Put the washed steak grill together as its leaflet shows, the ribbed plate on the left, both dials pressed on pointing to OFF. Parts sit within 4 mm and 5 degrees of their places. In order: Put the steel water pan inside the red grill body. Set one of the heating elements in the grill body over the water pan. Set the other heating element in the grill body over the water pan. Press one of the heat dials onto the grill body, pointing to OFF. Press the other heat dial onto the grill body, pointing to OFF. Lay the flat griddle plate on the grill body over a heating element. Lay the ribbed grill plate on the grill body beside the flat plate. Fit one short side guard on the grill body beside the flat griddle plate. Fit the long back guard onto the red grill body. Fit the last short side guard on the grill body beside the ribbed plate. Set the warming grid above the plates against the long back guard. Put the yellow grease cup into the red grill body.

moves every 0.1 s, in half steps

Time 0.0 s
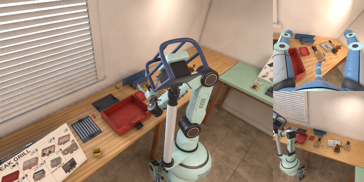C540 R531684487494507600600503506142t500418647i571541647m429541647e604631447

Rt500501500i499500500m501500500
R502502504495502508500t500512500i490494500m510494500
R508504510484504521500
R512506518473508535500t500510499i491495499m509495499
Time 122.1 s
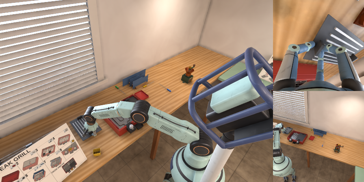C540 R425763440485598515435479573016t500480647i506513641m494513641e513669410

hold
hold
R506472502
R516446505
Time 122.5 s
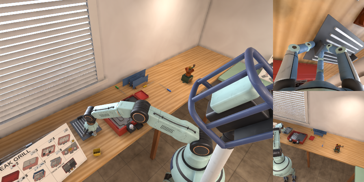C540 R426762440486598515435479573016t500479647i506513642m494513642e513668409

R536422511
R560416517502498501500
R579418522
R590428527500498500500
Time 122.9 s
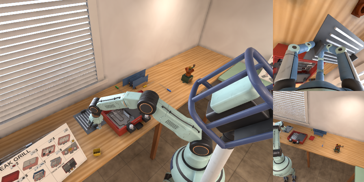C540 R438745444485598515434479572016t500480647i506513641m494512642e523649410

R596442528
R601452532
R609464534501502498500
R612478536
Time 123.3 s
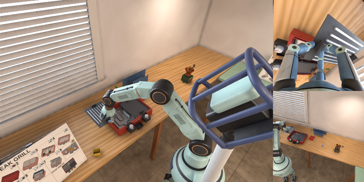C540 R460735451486598513434481572016t500480647i506512641m494512642e539632411

R608496536
R608510536500500500500
R600524533
R583534530501500498500
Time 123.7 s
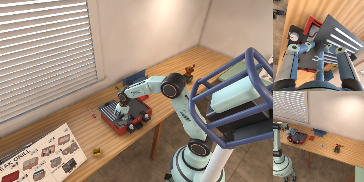C540 R483737459487598512434482573016t500480647i506512641m494512642e551624414

R558538521
R531534511
R512518503
R504504500
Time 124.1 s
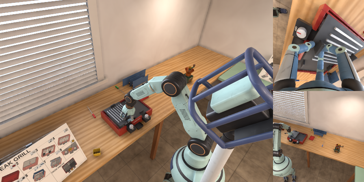C540 R491745462488599511433484573016t500479647i506513641m494512642e551625416

hold
hold
R499508502500502500500
R499522502
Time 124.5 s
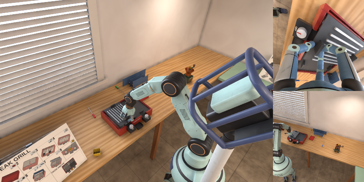C540 R491746462489599511434485573016t500480647i506512641m494512641e551625417

R499522502500500500500
R499514502
R494508501
R492506502506500506500
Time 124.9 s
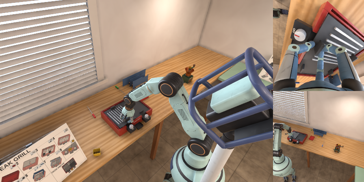C540 R491750462490599509434487574016t500480647i506512641m494512641e548628419

R496510500507500507500
R502514497507500507500
R504514498507500507500
R504510498
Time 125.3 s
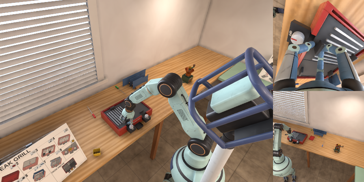C540 R490754462487598513434482573016t500480647i506512641m494512642e547629419

R501504498505500503500
hold
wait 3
R502498501
hold
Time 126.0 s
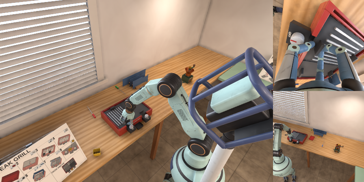C540 R490755462487598514434481573016t500480647i506512641m494512641e547629419

hold
R502502501500500500500t500527484i484484485m516484485
Rt500520489i490488491m510488491
Rt500505496i504496500m496496500
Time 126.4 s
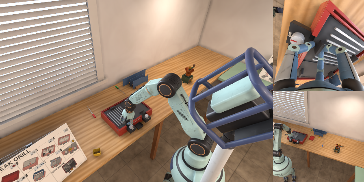C540 R490755462487598513434482573016t500480646i506512641m494512641e547629419

Rt500494500i515502505m485502505
Rt500493501i518503506m482503506
Rt500492501i518503505m482502505
Ri510501502m490501502
